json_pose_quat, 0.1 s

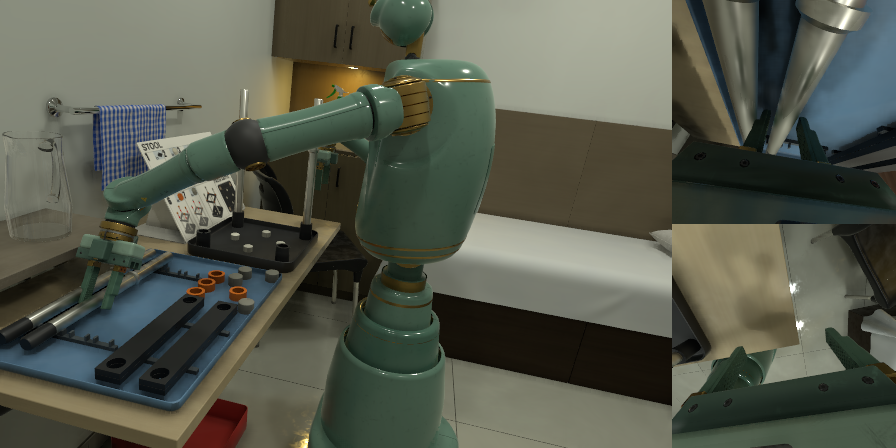R 330 -347 899, 0 0 -100, 0 -100 0, 110. L 578 486 785, 0 50 -87, -100 0 -1, 37. Base. Camera 24 1171 1231, 15 -94 -29, -98 -19 11
{"right": {"position": [0.330, -0.347, 0.899], "rotation": [0.001, -1.000, -0.001, 0.000], "gripper": 0.110}, "left": {"position": [0.578, 0.486, 0.785], "rotation": [0.184, -0.684, 0.682, 0.181], "gripper": 0.037}, "base": [0.000, 0.000, 0.000]}

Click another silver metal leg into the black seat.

{"left": {"position": [0.578, 0.486, 0.784], "gripper": 0.000}}
